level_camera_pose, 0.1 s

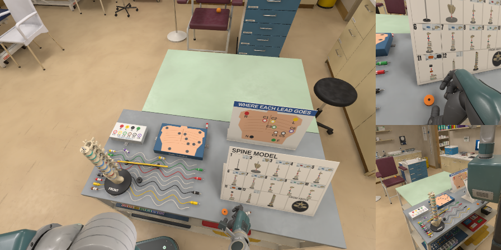R 141 927 159, -35 87 36, 72 0 70, 24, tips 17 20 106, 16 73 108, 6 44 74, -10 40 66, -21 39 60. Base. Camera 969, -4 82 58, 100 5 0
R535732290465587536572500570024t500500500i500500500m500500500r500500500l500500500 B500500500

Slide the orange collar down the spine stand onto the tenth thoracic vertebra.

R536732290465587536572500570024r499500500
